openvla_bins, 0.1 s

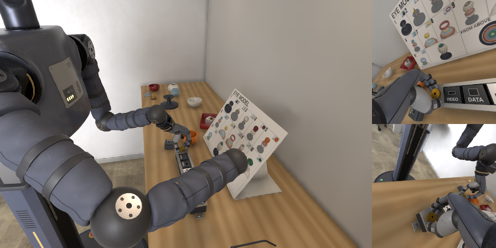R 39 241 696, 1 87 49, -73 -33 60, 23, tips 15 27 125, 24 66 126, 6 65 125, -10 40 66, -21 39 59. L -18 107 940, 1 87 49, -79 31 -54, 20, tips 16 -27 124, 24 -63 125, 6 -63 124, -10 -40 64, -21 -39 58. Base. Camera 610, -1 -87 -49

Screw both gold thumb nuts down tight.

129 128 128 129 161 147 40 129 136 127 128 124 127 128 125 127 128 128 128 128 128 128 128 129 128 128 165 149 12 128 126 127 128 130 127 128 129 127 128 128 127 128 127 127 128 128 128
